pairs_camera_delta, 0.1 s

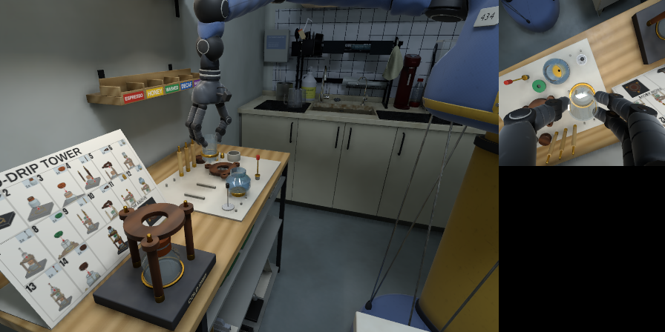R -124 -90 845, -6 91 41, -72 25 -65, 40, tips 0 -32 176, 15 31 178, -15 30 178. Base. Camera 492, 1 -91 -40

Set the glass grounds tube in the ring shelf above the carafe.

position x=-7 y=+9 z=-53 rotation rx=+0.0 ry=-0.4 rz=+0.7 grip=-15 thumb thumb_x=+0 thumb_y=+15 thumb_z=-4 index index_x=+0 index_y=-12 index_z=-3 middle middle_x=+0 middle_y=-13 middle_z=-4 | base forward=+0 left=+0 turn_left=+0.0
